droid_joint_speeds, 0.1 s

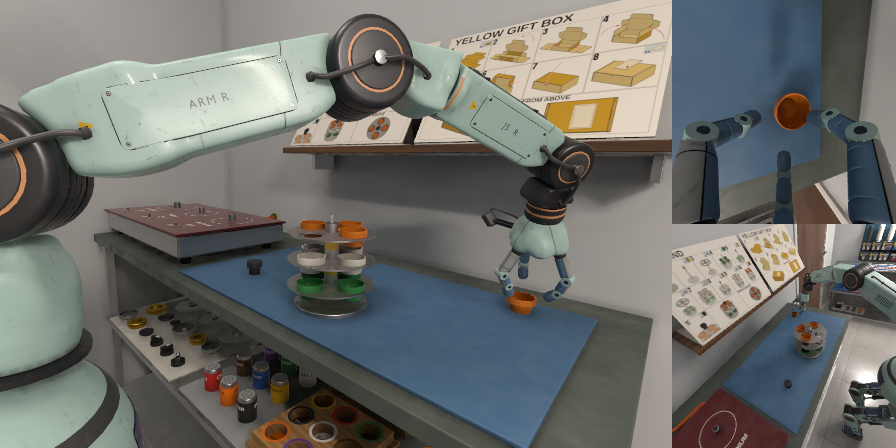R joints 27 56 48 25 57 -5, 663 -264 71, 32 16 -93, 81 -56 18, 60, tips 0 -38 146, 33 19 146, -33 19 147. Torso joints 230. Base. Camera -63 -448 291, 72 68 -17, 69 -72 2

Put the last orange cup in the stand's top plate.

[0.00, 0.01, -0.01, 0.00, 0.00, 0.00, 0.61, 0.000, 0.049, 0.000, -0.050, -0.031, 0.000, 0.048, -0.030, 0.000, 0.000, 0.000, 0.000, 0.00]
